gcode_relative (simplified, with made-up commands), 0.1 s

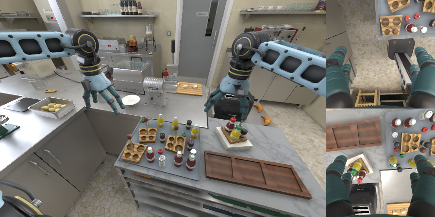R 555 -87 348, -1 0 -100, 0 100 0, 112, tips 19 -66 131, 19 66 131, -19 66 131, -19 -66 131. L 430 361 354, 0 0 -100, 0 -100 0, 112, tips 19 66 131, 19 -66 131, -19 -66 131, -19 66 131. Base. Head 18 38. Camera 139 27 634, 75 24 -61, 31 -95 0

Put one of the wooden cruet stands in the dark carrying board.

T1 G91 G1 X-0.5 Y0.5 Z0.4
T2 G91 G1 X-0.6 Y0.5 Z0.1
M100 (base) 19.3 13.2 2.9
